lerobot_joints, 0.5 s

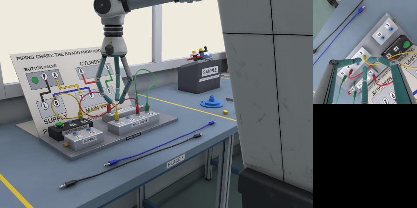R joints 94 34 -104 76 95 -79 24, 695 -239 927, 0 0 -100, 96 29 0, 25, tips 0 -19 200, 17 9 199, -16 9 199. Torso joints 387. Base. Camera -70 268 1187, 71 -64 -29, -67 -75 1
{"j1.pos": 94.1, "j2.pos": 33.9, "j3.pos": -103.5, "j4.pos": 75.6, "j5.pos": 95.2, "j6.pos": -79.1, "j7.pos": 24.0, "grip.pos": 14, "thumb_x.pos": 0.0, "thumb_y.pos": -19.0, "thumb_z.pos": 199.8, "index_x.pos": 16.5, "index_y.pos": 9.4, "index_z.pos": 199.3, "middle_x.pos": -16.4, "middle_y.pos": 9.4, "middle_z.pos": 199.4, "t1.pos": 387.2, "forward.pos": 0.0, "left.pos": 0.0, "turn_left.pos": 0.0}

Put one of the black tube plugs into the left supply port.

{"j1.pos": 91.1, "j2.pos": 32.7, "j3.pos": -106.2, "j4.pos": 74.0, "j5.pos": 94.1, "j6.pos": -74.6, "j7.pos": 29.1, "grip.pos": 4, "thumb_x.pos": 0.0, "thumb_y.pos": -10.2, "thumb_z.pos": 196.7, "index_x.pos": 6.2, "index_y.pos": 4.2, "index_z.pos": 196.3, "middle_x.pos": -6.0, "middle_y.pos": 3.2, "middle_z.pos": 196.4, "t1.pos": 384.1, "forward.pos": 0.0, "left.pos": -0.2, "turn_left.pos": 0.0}
